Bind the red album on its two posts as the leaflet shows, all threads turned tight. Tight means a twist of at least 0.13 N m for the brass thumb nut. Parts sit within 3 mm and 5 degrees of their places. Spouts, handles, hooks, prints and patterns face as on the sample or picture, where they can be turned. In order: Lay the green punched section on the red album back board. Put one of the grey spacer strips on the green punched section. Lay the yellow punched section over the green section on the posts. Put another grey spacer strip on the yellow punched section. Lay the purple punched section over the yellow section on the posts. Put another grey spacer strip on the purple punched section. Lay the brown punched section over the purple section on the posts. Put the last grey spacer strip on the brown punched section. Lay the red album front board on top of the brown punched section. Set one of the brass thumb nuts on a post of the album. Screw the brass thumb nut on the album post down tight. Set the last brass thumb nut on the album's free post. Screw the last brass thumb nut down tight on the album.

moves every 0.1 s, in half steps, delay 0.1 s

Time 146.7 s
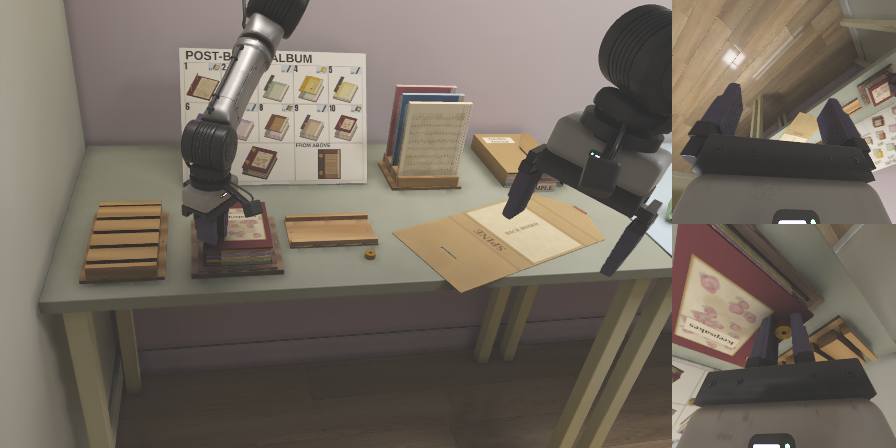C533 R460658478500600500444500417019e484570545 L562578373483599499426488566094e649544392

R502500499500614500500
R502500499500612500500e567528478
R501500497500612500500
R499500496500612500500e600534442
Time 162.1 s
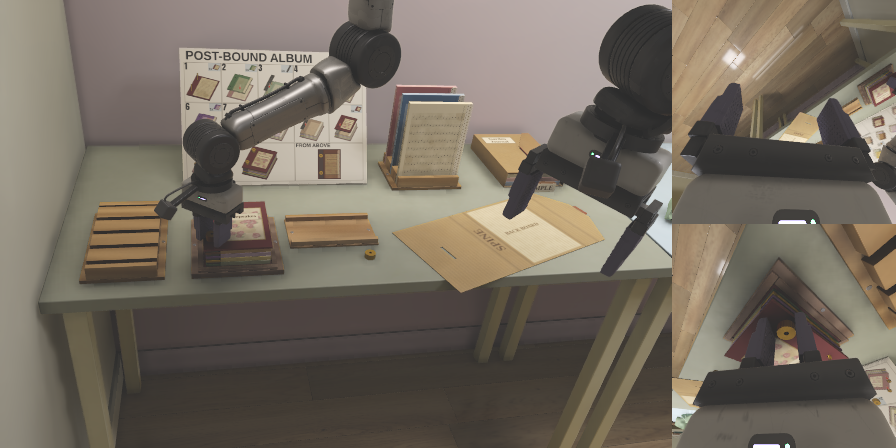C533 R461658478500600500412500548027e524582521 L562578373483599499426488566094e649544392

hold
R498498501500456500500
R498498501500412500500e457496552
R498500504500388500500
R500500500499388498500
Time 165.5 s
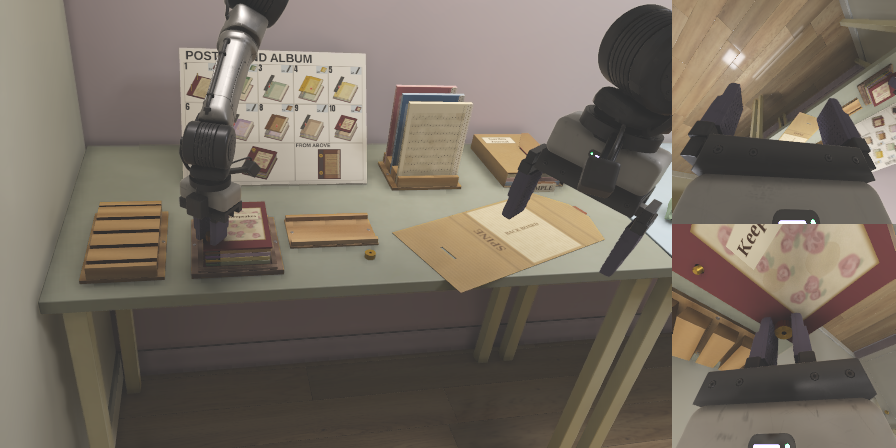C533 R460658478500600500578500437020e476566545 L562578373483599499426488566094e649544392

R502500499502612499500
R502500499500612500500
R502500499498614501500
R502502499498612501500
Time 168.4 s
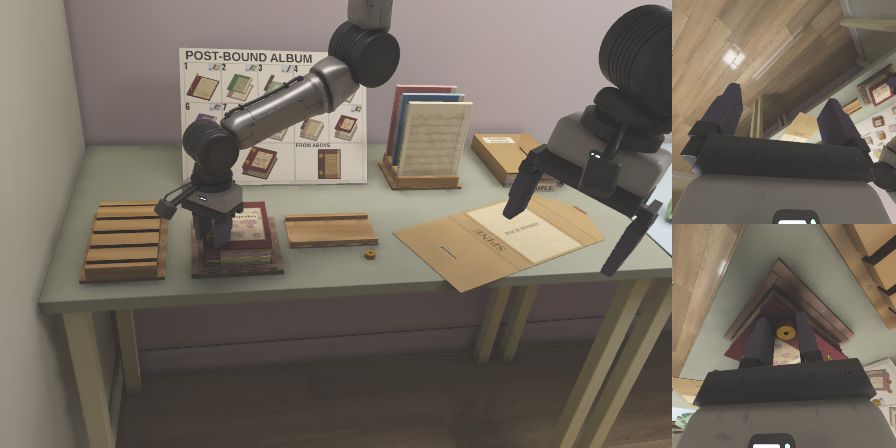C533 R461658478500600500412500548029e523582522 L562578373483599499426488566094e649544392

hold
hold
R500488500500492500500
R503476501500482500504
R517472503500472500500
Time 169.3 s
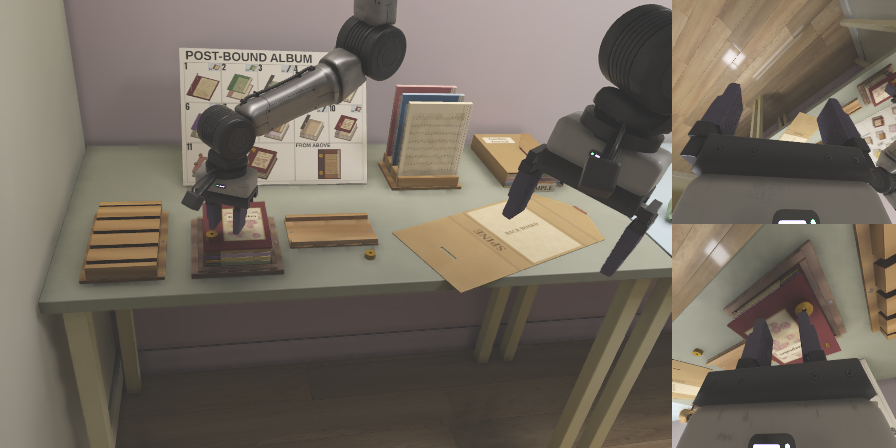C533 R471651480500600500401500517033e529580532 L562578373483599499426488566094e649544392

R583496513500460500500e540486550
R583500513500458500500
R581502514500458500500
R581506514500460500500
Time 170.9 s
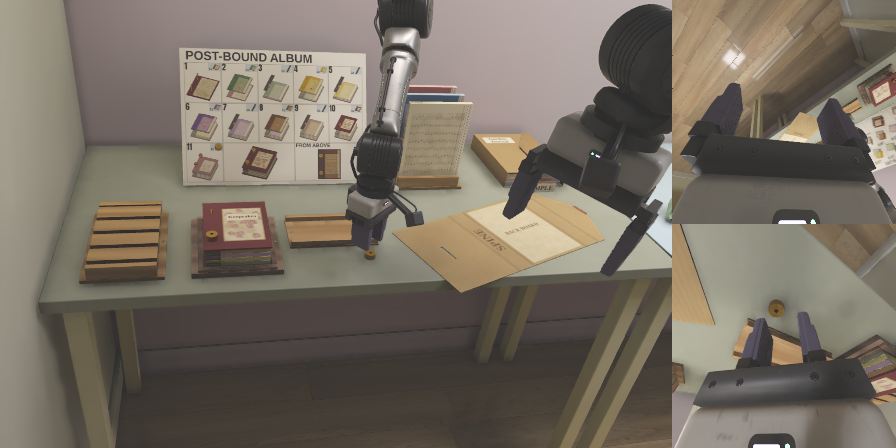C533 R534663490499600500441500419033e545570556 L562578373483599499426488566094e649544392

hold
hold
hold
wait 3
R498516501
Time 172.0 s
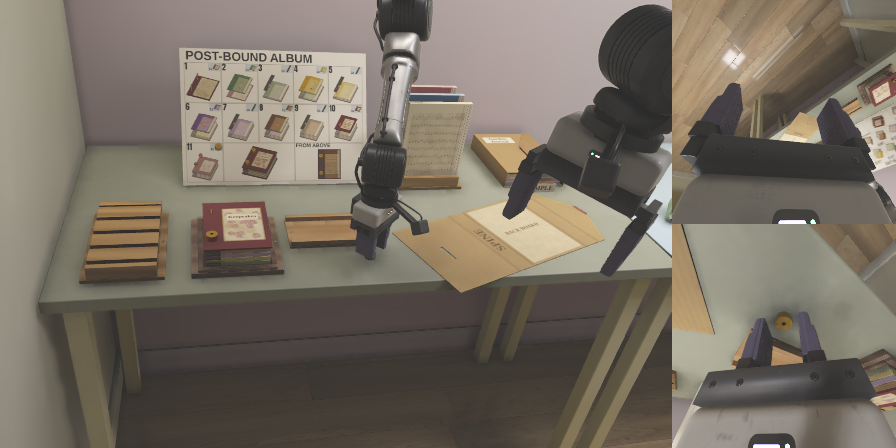C533 R535668491500600500442500418033e544571554 L562578373483599499426488566094e649544392

R500514500
R499508498
hold
hold
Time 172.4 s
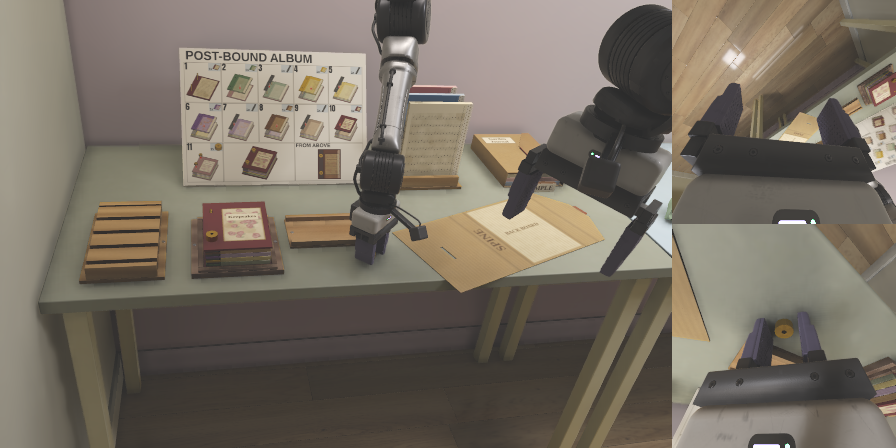C533 R535671491500600500443500418033e544572553 L562578373483599499426488566094e649544392

R501502502500500500483
hold
hold
hold
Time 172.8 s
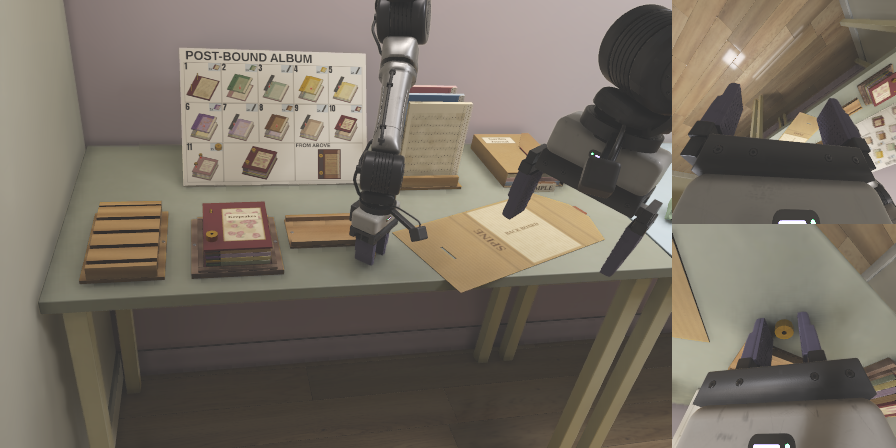C533 R535672491500600500443500418030e544572553 L562578373483599499426488566094e649544392

hold
hold
hold
hold
R500480500500500500496
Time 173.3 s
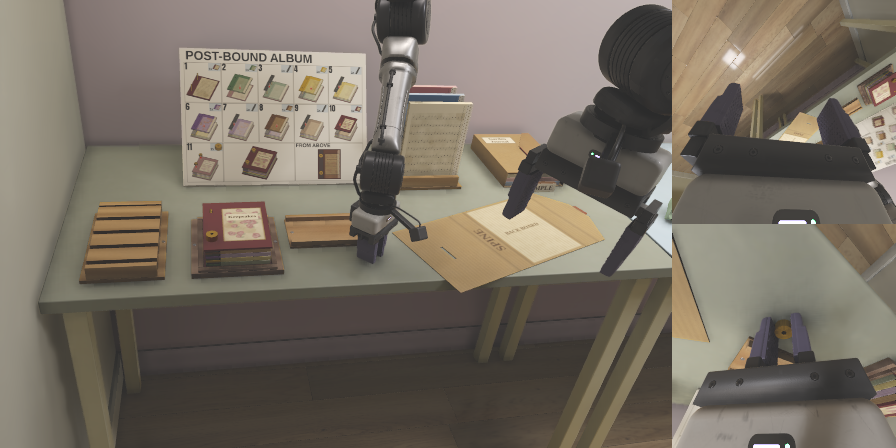C533 R535672491500600500443500418019e544572553 L562578373483599499426488566094e649544392

R496456501
R476440504500492500500e485488536
R452438507501484502500e460492541
R424446509500472500500
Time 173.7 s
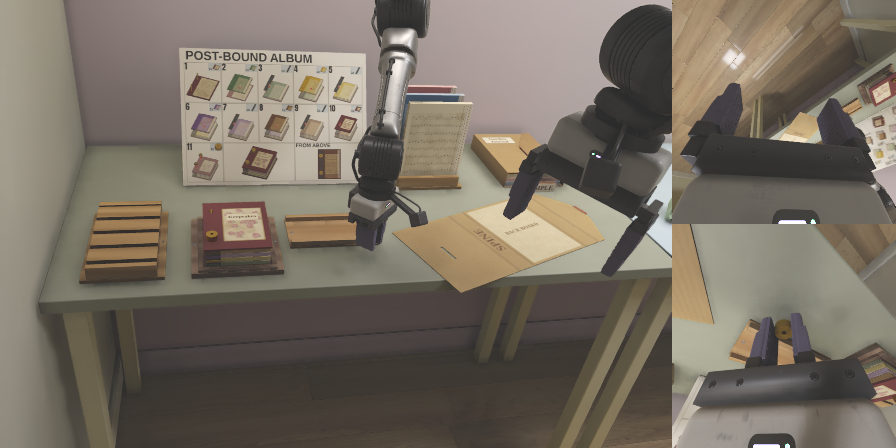C533 R532663491500600500446500416019e544570557 L562578373483599499426488566094e649544392

R407456511502466499500
R395464511502462499500
R393468512500462500500
R396474513500462500500e390486522
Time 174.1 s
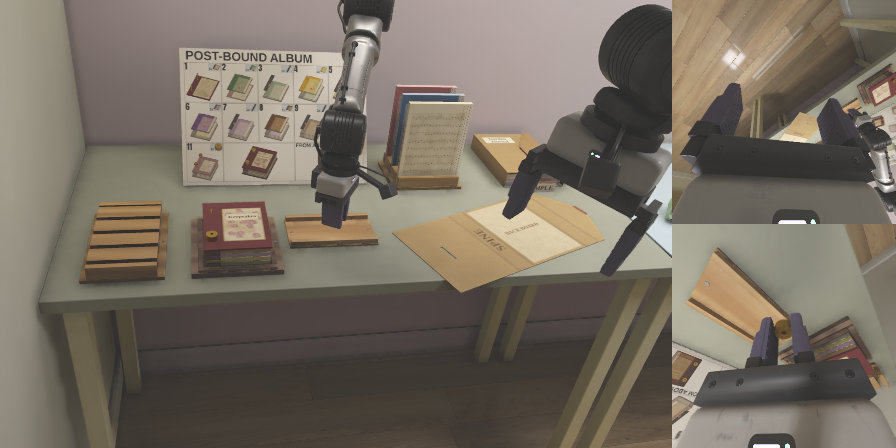C533 R513654493500600500467500406019e527570564 L562578373483599499426488566094e649544392

R396478513500462500500
R393484512500462500500
R395488511499462498500
R396494513500462500500
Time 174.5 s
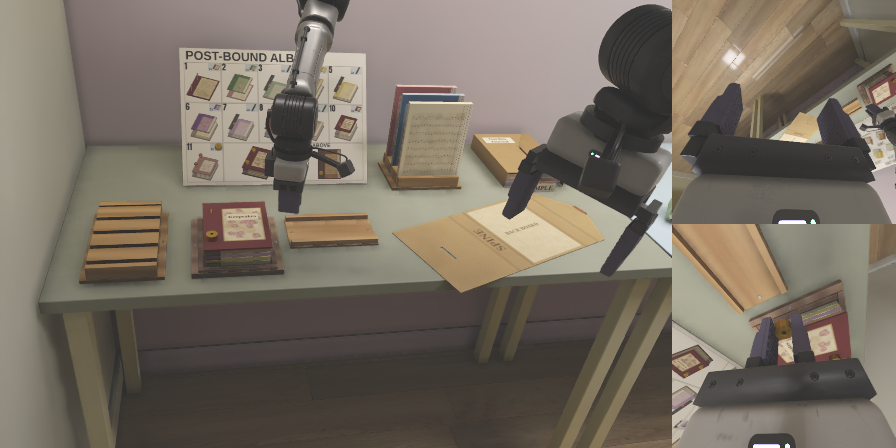C533 R489649496500600500497500400019e500565568 L562578373483599499426488566094e649544392

R396498513500462500500
R397504515500462500500
R401508512500464500500
R414510511500468500500
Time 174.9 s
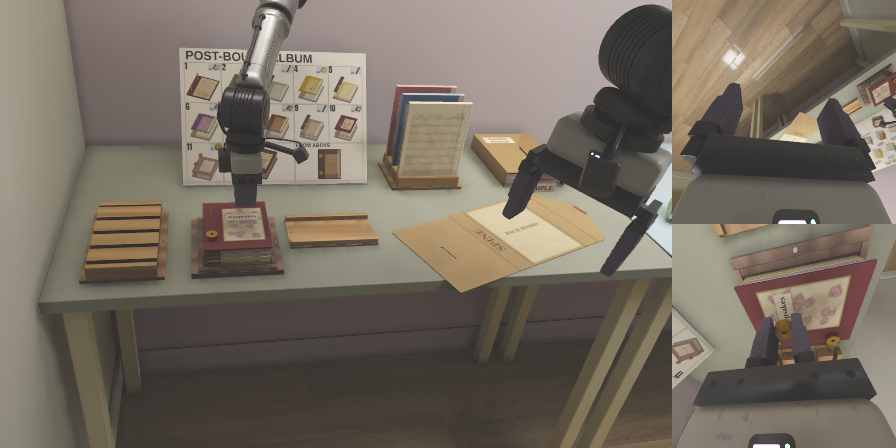C533 R468650499500600500524500403019e483559566 L562578373483599499426488566094e649544392

R431512507500476500500
R454518506500484500500
R472524504500490500500
R488518503500494500500
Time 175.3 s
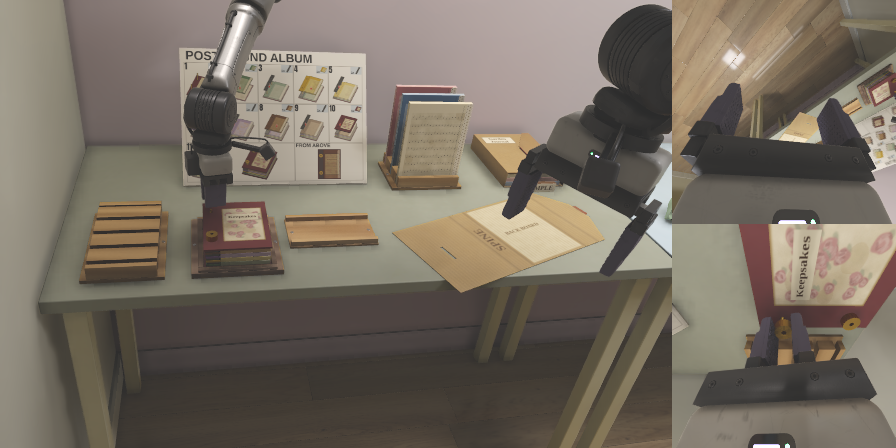C533 R457653500501600500536500407019e477557563 L562578373483599499426488566094e649544392

hold
hold
hold
R502500499500458500500
R502500499500414500500
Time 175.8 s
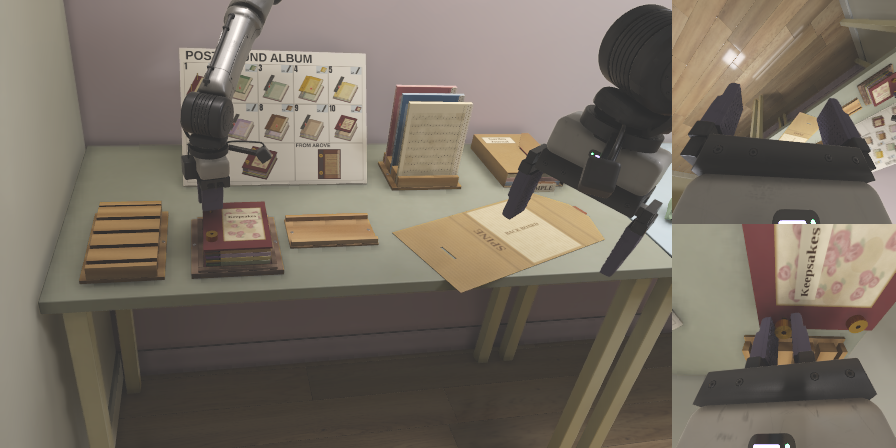C533 R457654501500600500539500408019e475557562 L562578373483599499426488566094e649544392

R497500499500392500500
R498500501499390498500
R501500502499392498500
R500500500500392500500
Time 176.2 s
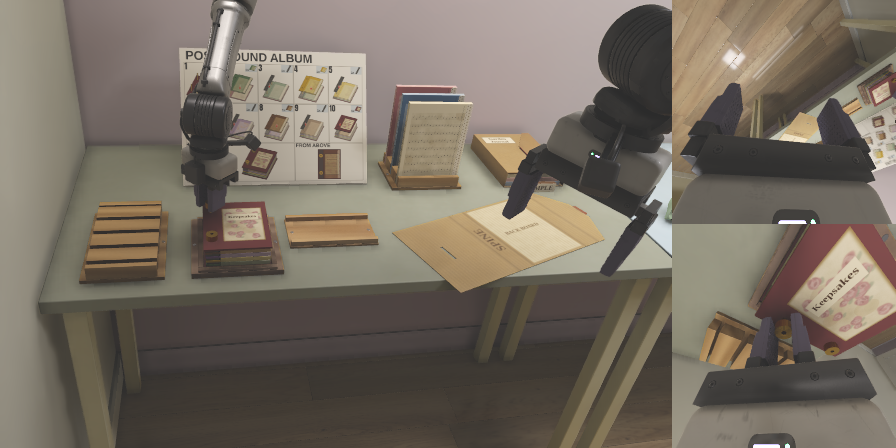C533 R457655500500600500587500451019e467553559 L562578373483599499426488566094e649544392

R500500500500390500500
R500502500500390500500
R500500500500390500500
R500500500500390500500
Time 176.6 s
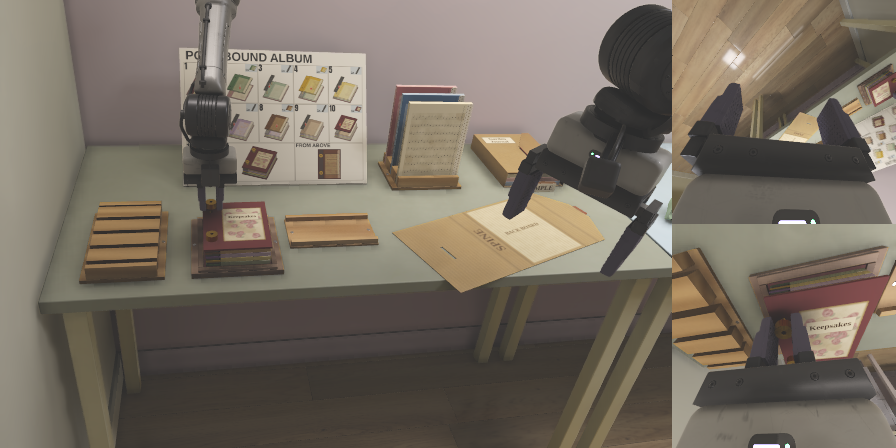C533 R457655501500600500593500536019e457547554 L562578373483599499426488566094e649544392

R500500500499392498500
R500502500501392497500
R500502500500390500500
R499500498500390500500
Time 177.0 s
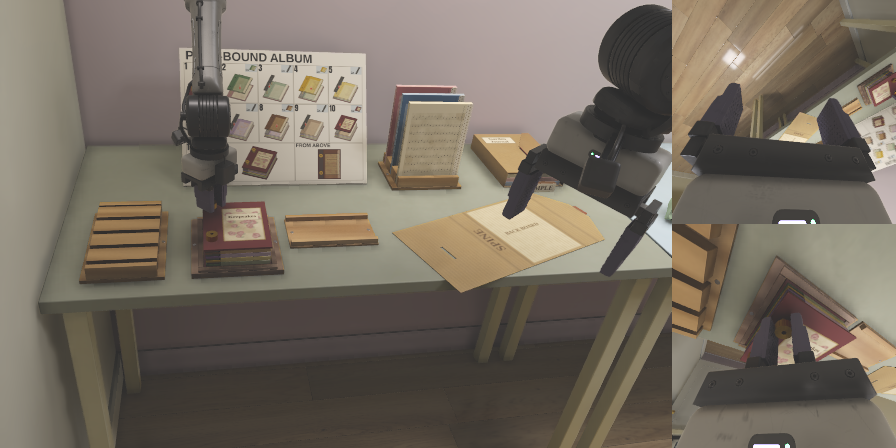C533 R457655501501600500550499586019e453544550 L562578373483599499426488566094e649544392

R500500500500390500500
R500500500499392498500
R500500500499392498500
R500502500500398500500
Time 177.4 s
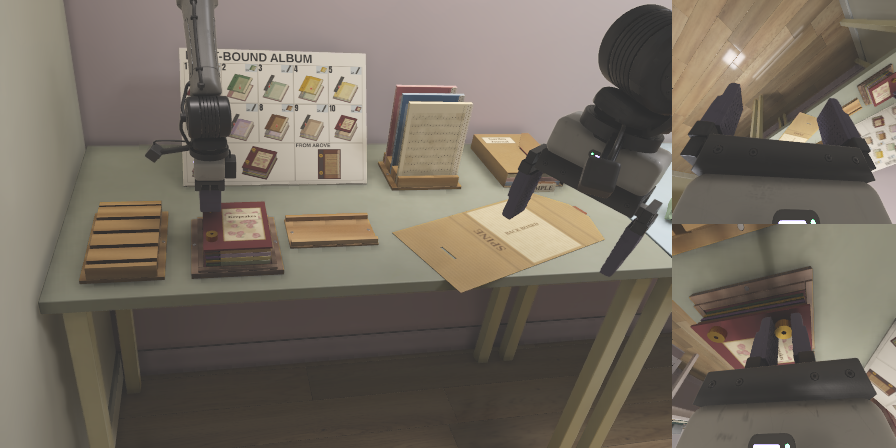C533 R457655500500600500476500597019e449541546 L562578373483599499426488566094e649544392

R500504500500434500500
R500508500500472500500
R500508500
R500508500
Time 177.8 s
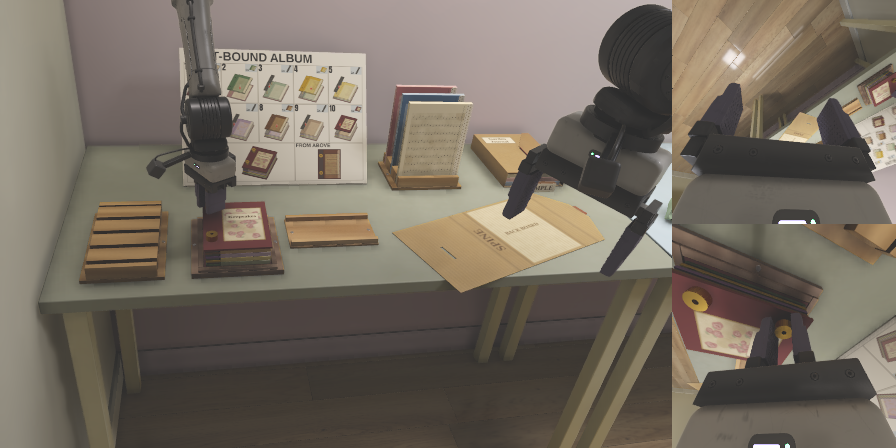C533 R457656501500600500432500574019e447541542 L562578373483599499426488566094e649544392

hold
hold
R502502499500544500504
R502502499500588500500
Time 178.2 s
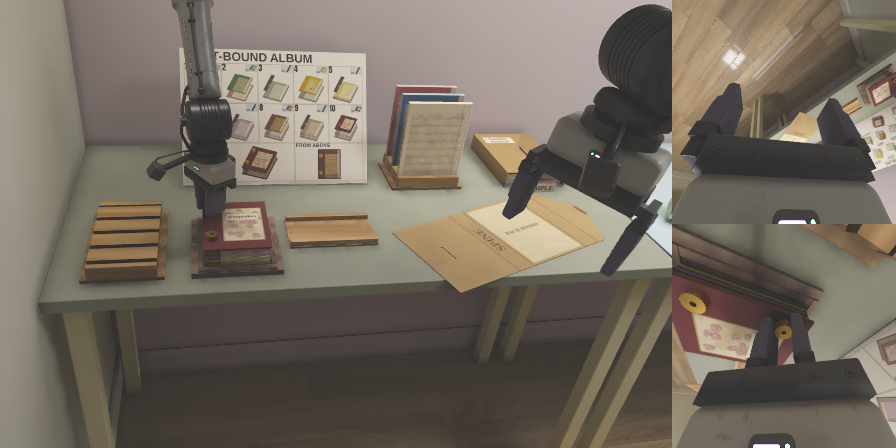C533 R457657500500600500434500575019e448541543 L562578373483599499426488566094e649544392

R502502499500610500500
R502502499500612500500
R502502499501614502500
R500502500501614502500
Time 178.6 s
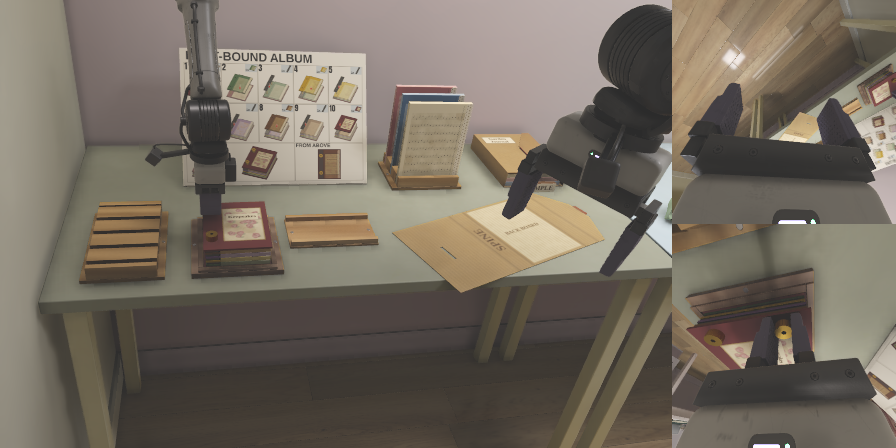C533 R457657500500600500503500600019e451544547 L562578373483599499426488566094e649544392

R500502500500614500500
R503502501500614500500
R503502501500614500500
R503502501500612500500
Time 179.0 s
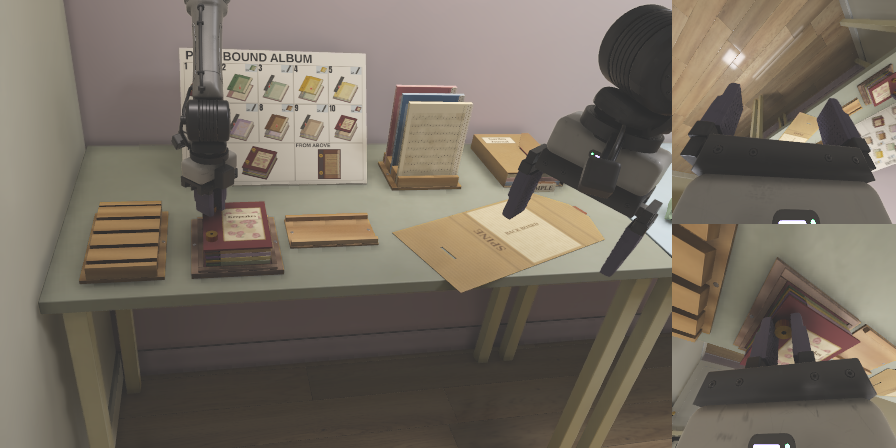C533 R457657500500600500574500568019e457547552 L562578373483599499426488566094e649544392

R502502499500614500500
R503502501500614500500
R503502501500612500500
R503502501500612500500
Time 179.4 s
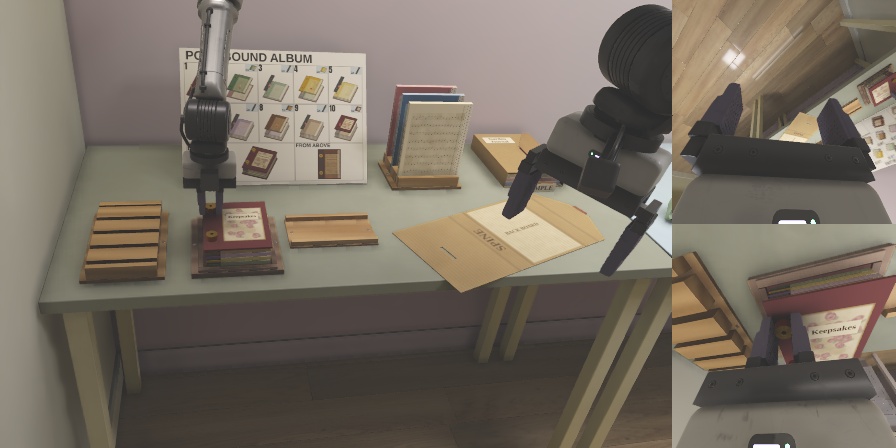C533 R457657500500600500600500495019e464552557 L562578373483599499426488566094e649544392

R503502501500612500500
R503502501500614500500
R503502501500614500500
R503502501500614500500
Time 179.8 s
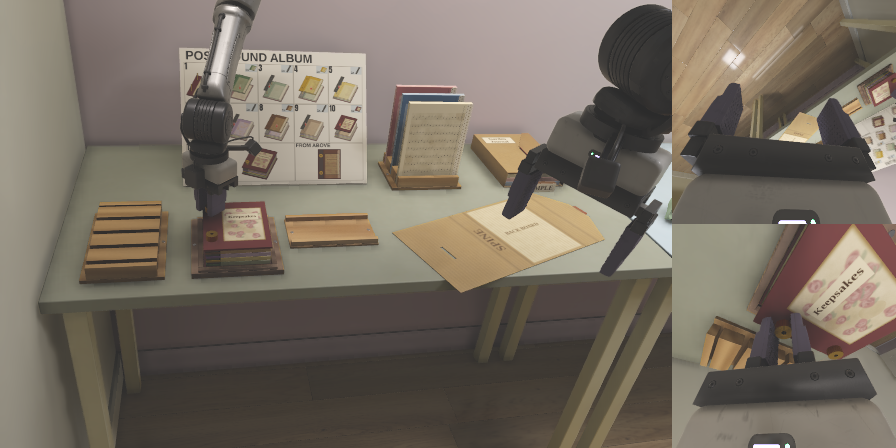C533 R456657500500600500567500426019e474557560 L562578373483599499426488566094e649544392

R503502501500614500500
R503502501500614500500
R503502498500612500500
R503502498500612500500
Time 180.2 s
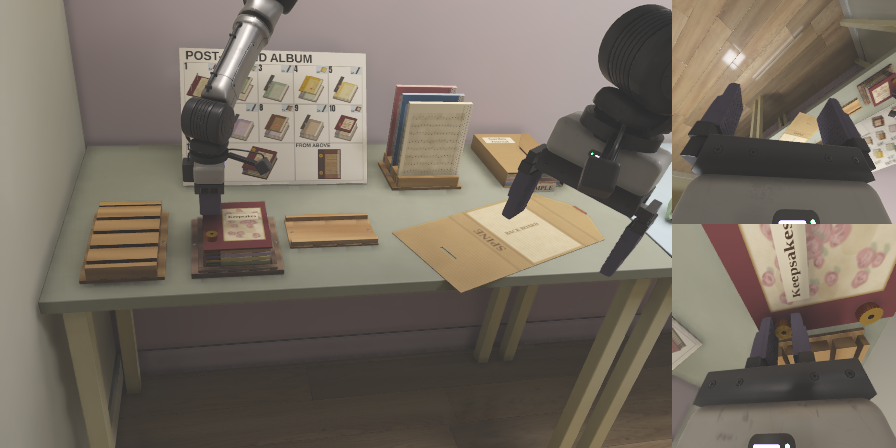C533 R456657501500600500504500400019e484563561 L562578373483599499426488566094e649544392

R503502498500612500500
R503502498500614500500
R502502499500614500500
R502502499500614500500e569532462
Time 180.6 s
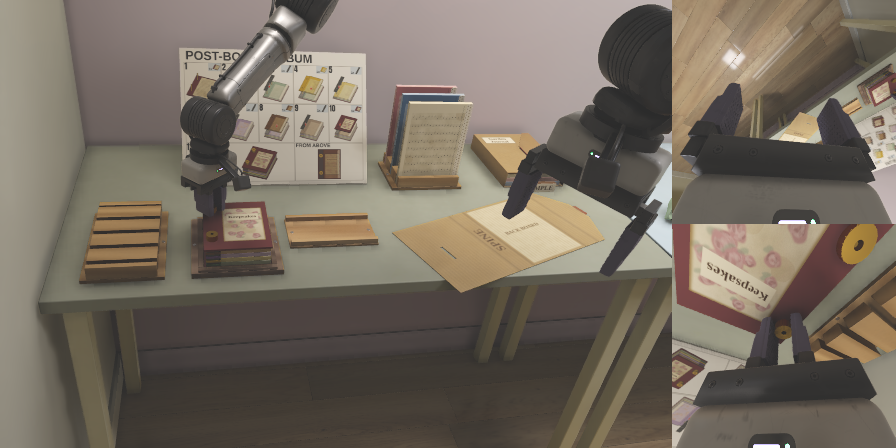C533 R456657500500600500425500434019e502572556 L562578373483599499426488566094e649544392

R502502499500612500500
R502502499500612500500
R502502499500614500500
R502502499500614500500e558522438
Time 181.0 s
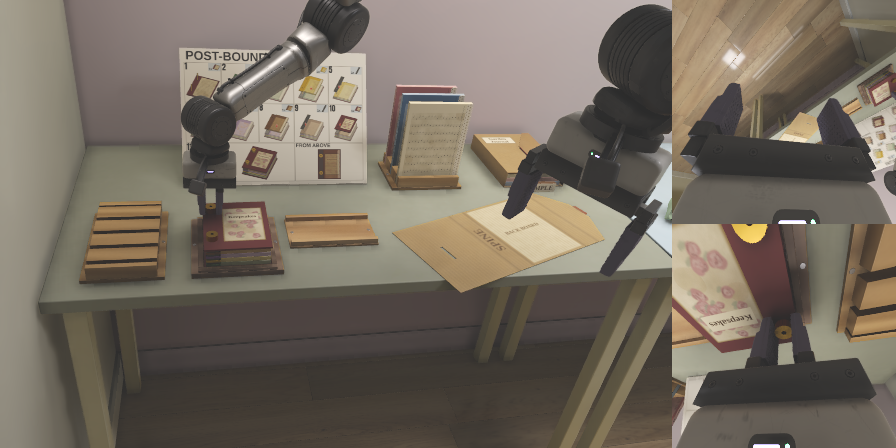C533 R456657501500600500400500507019e516578546 L562578373483599499426488566094e649544392

R501502497500612500500e565522410
R501502497500604500510e574522375
R503502498500570500509
R503502498e522504452
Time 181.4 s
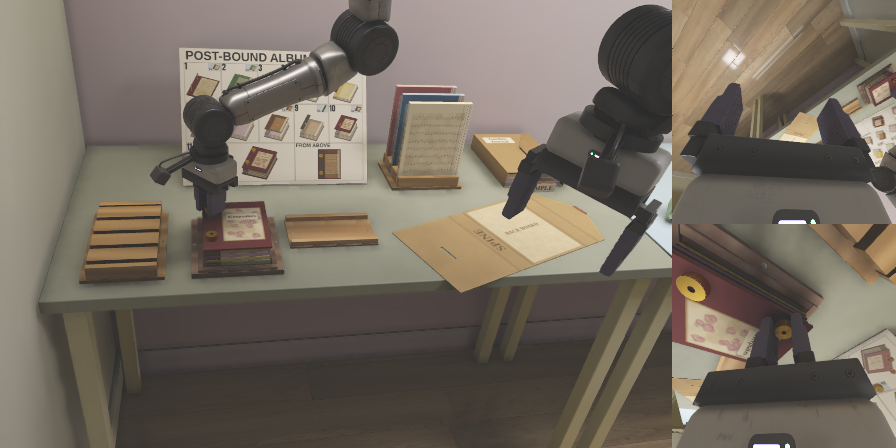C533 R456657501500600500431500573019e528581527 L562578373483599499426488566094e649544392

Re506500487
R501500497500500500500
hold
hold
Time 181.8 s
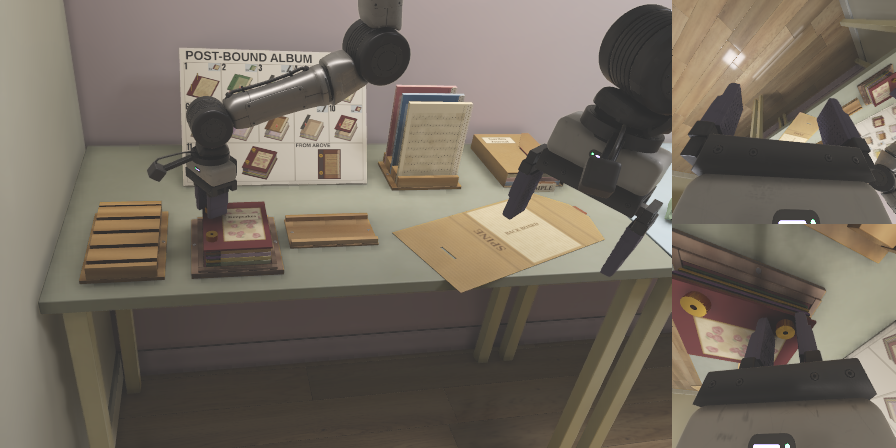C533 R457657500500600500435500576028e529581525 L562578373483599499426488566094e649544392

hold
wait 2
R498500501500454500500
R498500501500408500500
R498500504500386500500e459490580
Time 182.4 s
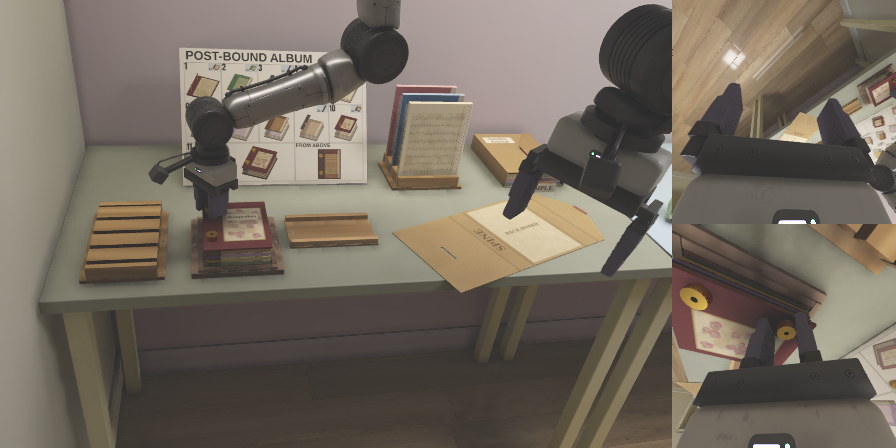C533 R457657500500600500421500562028e528581527 L562578373483599499426488566094e649544392

R500500500500384500500
R501500502500384500500
R500500500499384498500e442478569
R500500500499384498500
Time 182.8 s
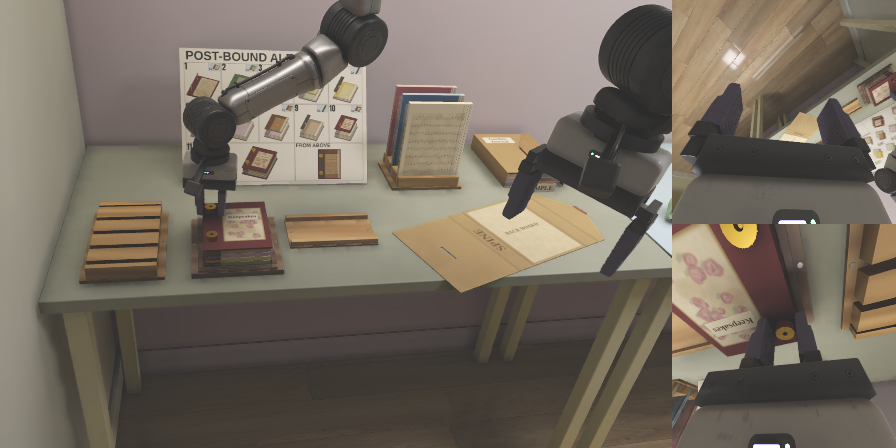C533 R457657500499600500401499485028e519579542 L562578373483599499426488566094e649544392

R498498501499384498500
R500500500499384498500
R500500500500384500500e426466544
R500500500500384500500
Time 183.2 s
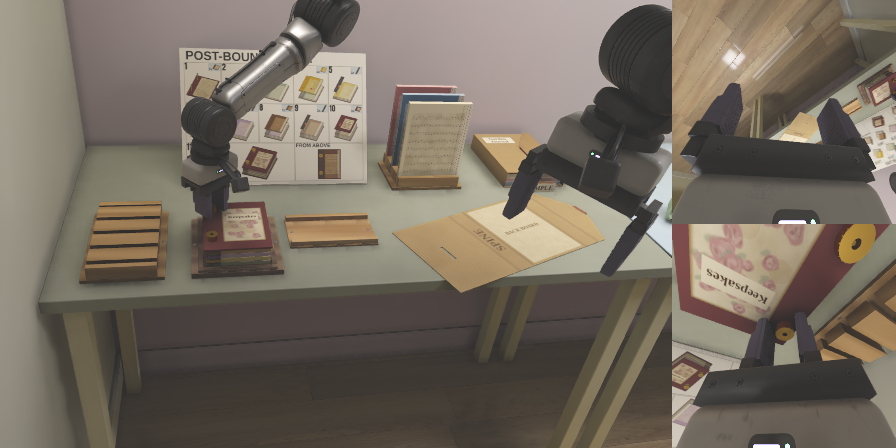C533 R457657500500600500453500412028e502572556 L562578373483599499426488566094e649544392

R501498502500386500500
R500500500499386498500
R500500500499384498500
R497498499499384498500
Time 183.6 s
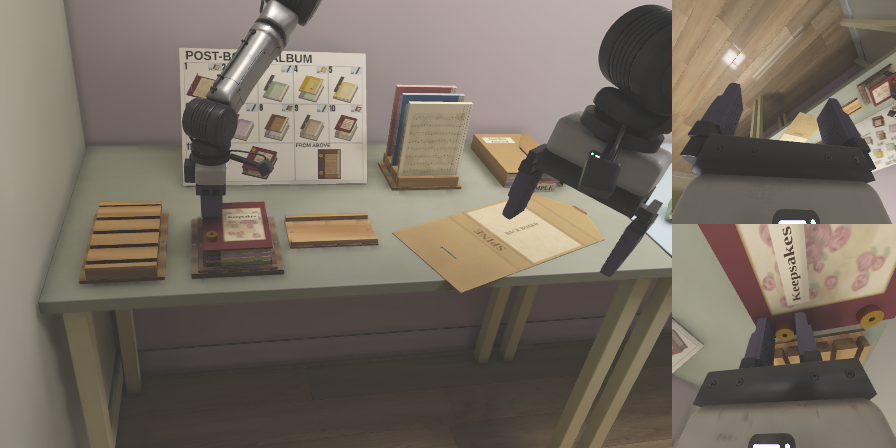C533 R457657500500600500533500406028e487565560 L562578373483599499426488566094e649544392

R500498500500384500500
R500500500500384500500
R500500500502386499500
R498500501502384499500
